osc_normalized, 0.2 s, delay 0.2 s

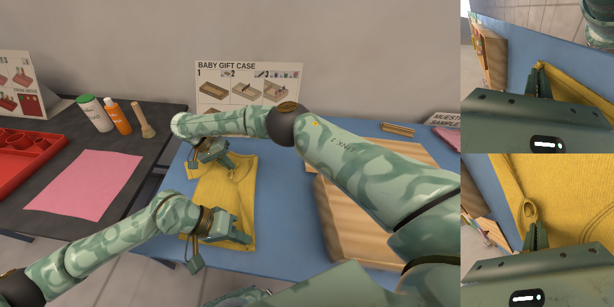R 514 -135 30, -29 -57 -77, 34 69 -64, 3. L 273 -97 29, -35 -71 -62, 28 55 -79, 4. Base. Head -18 48. Camera 173 -24 495, 64 -21 -74, -31 -95 0

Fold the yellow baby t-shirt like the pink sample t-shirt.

[0.000, 0.000, 0.000, 0.000, 0.000, 0.000, 1.00, 0.006, 0.011, -0.007, 0.000, 0.000, 0.000, 0.88, 0.000, 0.000, 0.000, 0.000, 0.000]
